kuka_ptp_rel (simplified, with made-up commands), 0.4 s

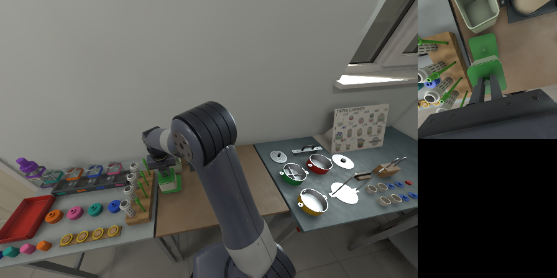R joints -34 39 80 0 61 29, 464 270 178, -1 0 -100, 8 -100 0, 15. Torso joints 536. Base. Camera 24 141 769, 73 -12 -67, -16 -99 0

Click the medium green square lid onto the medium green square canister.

PTP_REL {A1 5.33, A2 10.15, A3 -19.87, A4 -0.40, A5 9.73, A6 -9.20}
GRIP(6.8)
